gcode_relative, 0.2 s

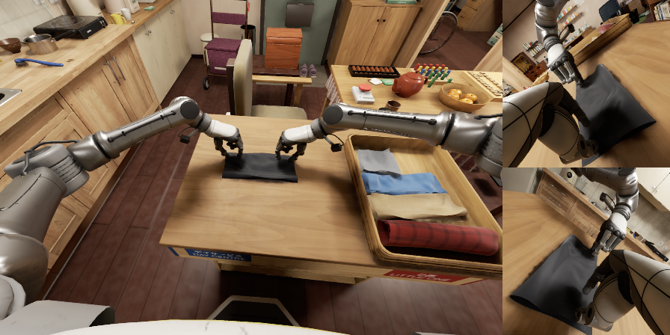R 634 -84 20, 1 17 -98, 7 98 17, 12, tips 15 30 134, 17 71 135, 7 47 80, -11 44 71. L 639 106 21, 1 -18 -98, -6 98 -18, 14, tips 15 -29 134, 16 -71 136, 7 -47 80, -11 -43 71. Base. Camera 131 5 575, 63 4 -78, 7 -100 0

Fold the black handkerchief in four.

T1 G91 G1 X-0.5 Y-1.3 Z0.0 A0.0 B0.0 C0.0 S18.6
T2 G91 G1 X-0.2 Y1.7 Z-0.5 A0.0 B0.0 C0.0 S18.2
